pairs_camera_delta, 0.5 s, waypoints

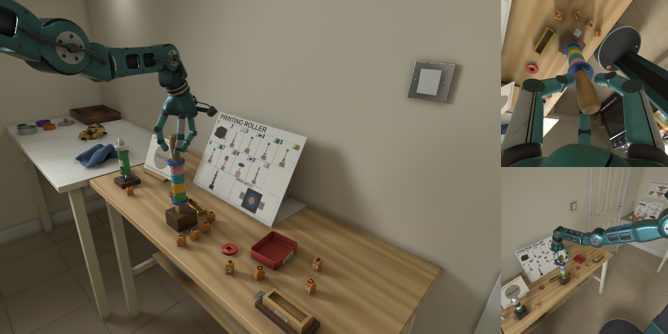R -213 -54 876, -17 96 23, -61 8 -79, 37, tips 0 -27 152, 23 14 153, -24 14 153. Base. Camera 1351, 2 -91 -41

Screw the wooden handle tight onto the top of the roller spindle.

position x=+0 y=+0 z=+0 rotation rx=+0.0 ry=+0.1 rz=+0.0 grip=-15 thumb thumb_x=+0 thumb_y=+8 thumb_z=-1 index index_x=-10 index_y=-6 index_z=-2 middle middle_x=+9 middle_y=-5 middle_z=-2 | base forward=+0 left=+0 turn_left=+0.0
